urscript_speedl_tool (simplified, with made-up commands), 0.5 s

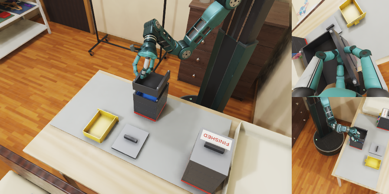R -9 666 714, -23 82 -52, -10 51 85, 5, tips 0 -6 151, 17 10 152, -6 3 149. Base. Camera 900, 1 76 66, 100 -1 0

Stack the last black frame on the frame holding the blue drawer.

speedl(in_tool([-0.012, 0.015, 0.030, -0.02, 0.05, -0.02]), a=5)
rq_move(234)
set_thumb([0.000, 0.000, 0.000])
set_index([0.000, 0.000, 0.000])
set_middle([0.000, 0.000, 0.000])
set_base([0.000, 0.000, 0.000])
